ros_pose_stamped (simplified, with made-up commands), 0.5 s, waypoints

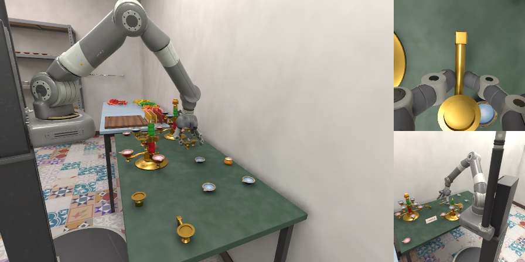R 591 -111 96, 9 24 -97, 97 -23 3, 5, tips 0 -15 175, 30 108 170, 0 13 178, -30 94 176. Base. Camera -24 -896 455, 64 71 -28, 75 -66 5
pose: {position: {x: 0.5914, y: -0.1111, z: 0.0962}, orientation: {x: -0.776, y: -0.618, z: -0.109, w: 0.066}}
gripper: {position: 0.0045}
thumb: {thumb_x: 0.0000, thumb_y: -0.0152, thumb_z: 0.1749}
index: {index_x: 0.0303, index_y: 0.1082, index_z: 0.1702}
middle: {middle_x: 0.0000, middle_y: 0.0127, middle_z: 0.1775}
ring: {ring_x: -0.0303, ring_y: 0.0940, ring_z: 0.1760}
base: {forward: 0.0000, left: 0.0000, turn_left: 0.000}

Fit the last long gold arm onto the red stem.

pose: {position: {x: 0.5488, y: -0.0973, z: 0.0961}, orientation: {x: -0.455, y: -0.878, z: -0.078, w: 0.126}}
gripper: {position: 0.0000}
thumb: {thumb_x: 0.0000, thumb_y: 0.0081, thumb_z: 0.1631}
index: {index_x: 0.0303, index_y: 0.1084, index_z: 0.1704}
middle: {middle_x: 0.0000, middle_y: -0.0244, middle_z: 0.1566}
ring: {ring_x: -0.0303, ring_y: 0.0940, ring_z: 0.1759}
